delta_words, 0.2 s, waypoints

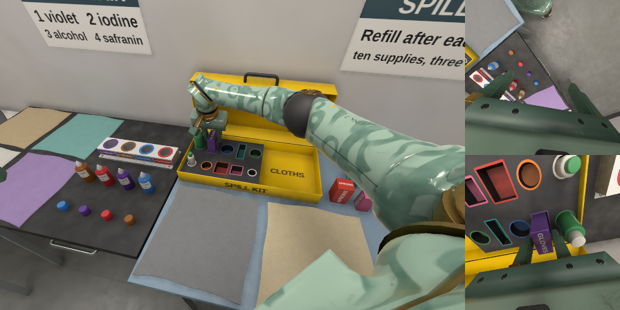R -69 487 560, 4 98 20, -98 0 20, 37. L -418 249 171, 0 100 0, -85 0 -52, 110. Base. Head -31 46. Camera 568, 0 72 70, 100 0 0

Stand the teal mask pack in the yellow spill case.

R up 4 open 7 L right 0 B500500500
